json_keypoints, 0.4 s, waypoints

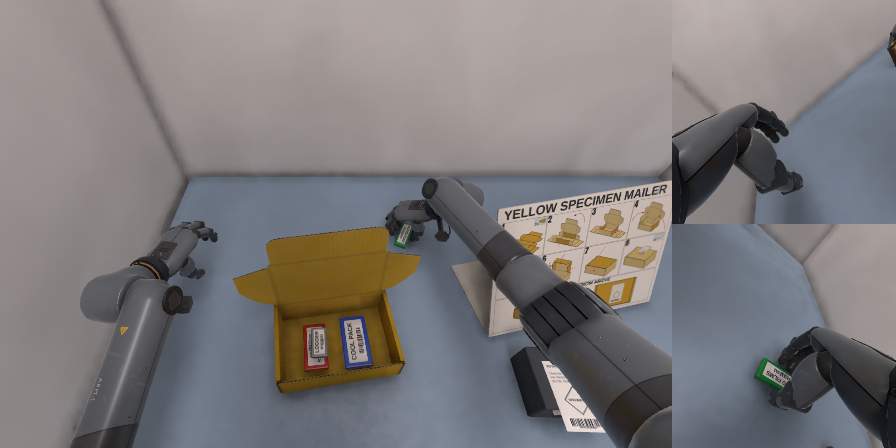R 677 -186 797, 8 -5 -100, 51 86 0, 39, tips 17 19 124, 26 76 125, 6 73 124, -15 74 121. L 527 289 913, 42 -8 -90, -89 15 -43, 60, tips 17 -8 124, 27 -85 125, 6 -85 125, -16 -85 121. Base. Head 0 50. Camera 127 0 1493, 64 0 -77, 0 -100 0
{"right": {"points": [668.1, -180.7, 916.7, 662.2, -211.6, 797.2, 692.1, -160.8, 797.1], "thumb": [16.8, 19.3, 123.8], "index": [26.2, 76.2, 124.5], "middle": [5.6, 73.3, 124.3], "ring": [-15.0, 74.0, 120.8]}, "left": {"points": [476.3, 298.4, 1022.0, 490.8, 295.3, 896.3, 562.4, 283.2, 930.6], "thumb": [16.8, -8.1, 123.5], "index": [27.0, -84.7, 124.6], "middle": [5.6, -85.1, 124.6], "ring": [-16.0, -85.1, 121.2]}, "base": [0.0, 0.0, 0.000], "head": [0.001, 0.872]}

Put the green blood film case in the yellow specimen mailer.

{"right": {"points": [667.9, -180.7, 914.8, 665.2, -206.2, 795.3, 688.8, -166.2, 795.2], "thumb": [16.8, 25.8, 123.8], "index": [26.1, 69.8, 124.6], "middle": [5.6, 66.8, 124.2], "ring": [-14.7, 65.9, 120.8]}, "left": {"points": [475.4, 297.8, 1022.2, 490.4, 294.5, 896.6, 562.0, 282.5, 931.2], "thumb": [16.7, -7.9, 123.6], "index": [27.2, -84.9, 124.7], "middle": [5.6, -85.3, 124.6], "ring": [-16.0, -84.6, 121.2]}, "base": [0.1, 0.0, 0.000]}
